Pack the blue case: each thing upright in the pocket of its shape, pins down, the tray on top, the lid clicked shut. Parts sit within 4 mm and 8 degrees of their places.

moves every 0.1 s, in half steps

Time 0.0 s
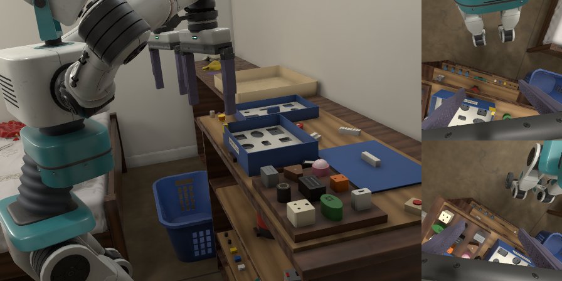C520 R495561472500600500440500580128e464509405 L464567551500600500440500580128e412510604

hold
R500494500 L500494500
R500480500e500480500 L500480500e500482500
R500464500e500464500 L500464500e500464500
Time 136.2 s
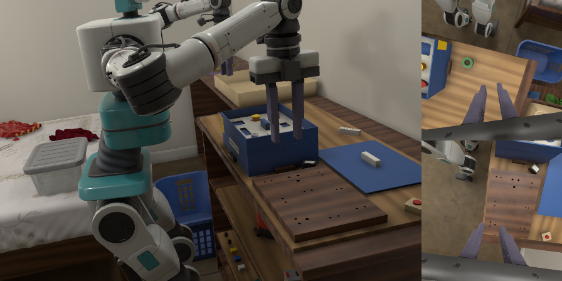C520 R533575448500600500598500521037e473530408 L508574630500600499442501582025e449518675

hold
hold
L500500502502500500500
hold
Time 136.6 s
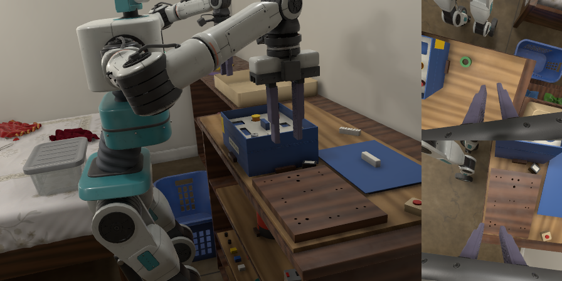C520 R533575447500600500598500521037e473530408 L508575631500600500442500582025e448518675

L500500500
B500500503
B500500513
B500500528
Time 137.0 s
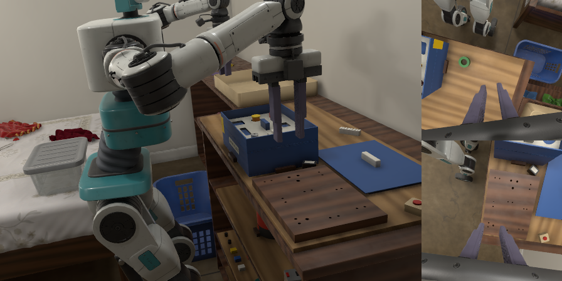C520 R536575450500600500597500523037e475530409 L506575633500600500440500580025e446518675

R500500502 L498500502 B500500543
B500500554
R502500502 B500500563
R502500502500498500500 L498500500 B500500569
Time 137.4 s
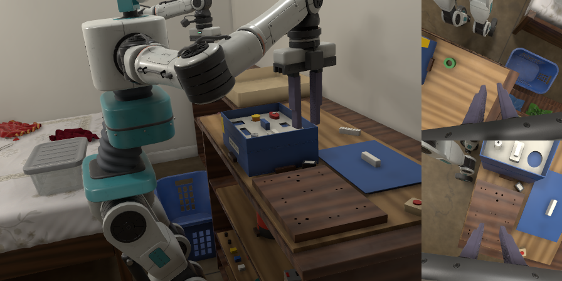C520 R550575470500600500592500540037e495530418 L488575645500600500427500569025e425518677

B500500572
B500500572
B500500568
B500500561
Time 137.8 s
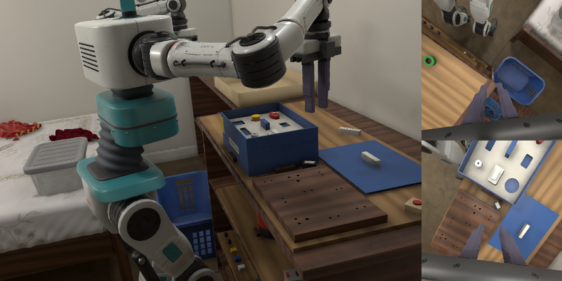C520 R561575498500600500581500559037e520530436 L464575656500600500414500552025e395519673

B500500551
B500500540
R499500498 L502500501 B500500526
B500500511
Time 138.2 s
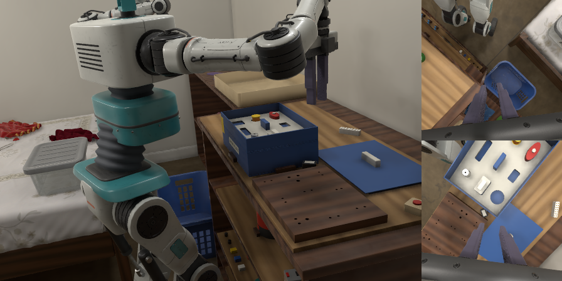C520 R565575513500600500574500567037e532530448 L452575660500600500409500542025e378519668

R501500496500502500500 L503500499
hold
hold
hold
